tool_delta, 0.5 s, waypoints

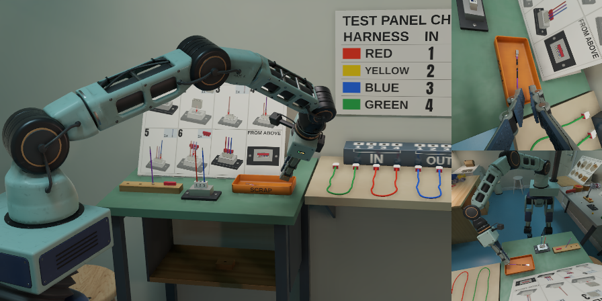R 128 639 1849, -24 77 60, 20 -56 80, 13. Base. Camera 699, -1 30 95, 100 5 0

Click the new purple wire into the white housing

R563534471491510434500 B500500500
